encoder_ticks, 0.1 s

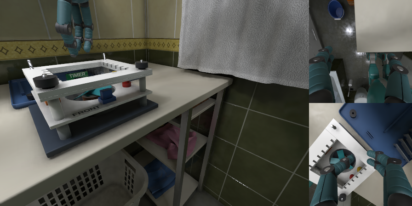R joints 120 68 -79 108 92 -80 104, 543 -149 872, 19 5 -98, 79 -61 12, 30, tips 0 -24 146, 12 23 146, -12 23 147. L joints 76 82 -18 131 -76 111 -21, 382 269 904, 0 0 -100, 0 -100 0, 126, tips 0 75 145, 12 -74 147, -12 -74 147. Torso joints 344. Base. Head -40 26. Camera 160 -59 896, 69 -58 -44, -64 -77 0
3418,2827,1149,3276,3097,1133,3234,30,0,-24,146,12,23,146,-12,23,147,2909,2982,1843,3537,1187,3307,1809,126,0,75,145,12,-74,147,-12,-74,147,344,0,0,2048,1592,2342

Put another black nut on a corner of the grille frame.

3413,2796,1151,3237,3067,1150,3153,29,0,-24,146,12,23,146,-12,23,147,2909,2982,1843,3537,1187,3307,1810,126,0,75,145,12,-74,147,-12,-74,147,344,0,0,2048,1592,2342
